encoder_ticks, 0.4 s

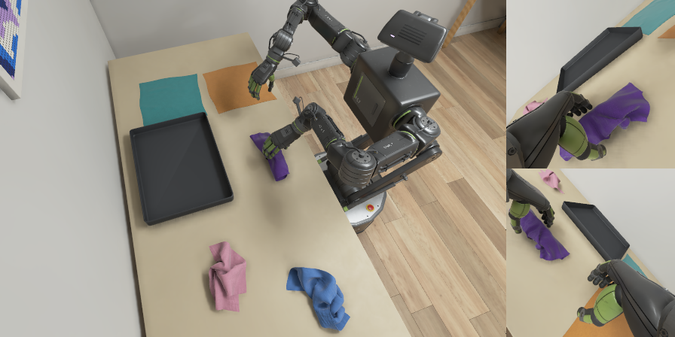R joints 121 74 -110 126 82 -62 36, 425 -251 889, -1 1 -100, 94 34 0, 54, tips 15 13 124, 21 82 125, 4 82 125, -13 82 122, -27 84 109. L joints 102 18 -104 116 51 -84 105, 461 -4 823, 13 -1 -99, -99 -1 -13, 73, tips 15 -3 124, 21 -91 125, 4 -91 125, -12 -92 122, -27 -91 109. Torso joints 258. Base. Camera 788 638 1835, -18 -49 -85, -94 33 0
3423,2887,798,3486,2985,1345,2462,54,15,13,124,21,82,125,4,82,125,-13,82,122,-27,84,109,3206,2251,860,3370,2630,1096,3245,73,15,-3,124,21,-91,125,4,-91,125,-12,-92,122,-27,-91,109,258,0,0,2048

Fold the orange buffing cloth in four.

3423,2888,798,3486,2984,1346,2462,54,15,12,124,20,81,125,4,82,125,-13,82,122,-27,84,109,3248,2266,896,3355,2714,1102,3192,74,15,-2,124,21,-91,125,4,-91,125,-12,-92,122,-27,-94,107,259,0,0,2048
